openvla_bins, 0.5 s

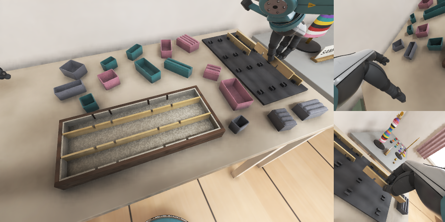R 332 -169 476, 8 56 83, 93 -33 14, 0, tips 15 39 124, 20 53 125, 5 54 125. L -427 -47 366, 0 59 81, 0 81 -59, 96, tips 15 12 123, 21 -106 124, 4 -106 125. Base. Head 0 54. Camera 394, 0 -59 -81

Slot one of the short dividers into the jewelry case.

46 164 101 128 129 129 0 128 128 128 128 128 128 128 128 128 128 128 128 128 128 128 255 128 128 128 128 128 128 128 128 128 128 128 128 128 128
